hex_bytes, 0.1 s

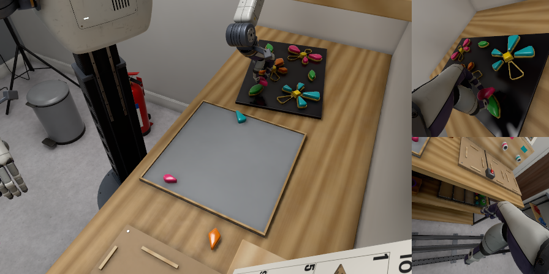R -509 639 476, 0 100 0, 60 0 -80, 96, tips 15 -12 123, 21 106 124, 4 106 125, -13 107 122, -28 104 102. L 190 655 907, 0 100 0, -80 0 -60, 11, tips 15 -28 124, 15 -63 126, 7 -45 62, -10 -43 55, -22 -42 50. Base. Camera 724, -1 73 69, 100 2 0

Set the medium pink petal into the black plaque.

8008008008008008000008008008008008008008008008008008008008008008007E47327FB7FA80671FFFF800800800800800800800800800800800800800800800800800800
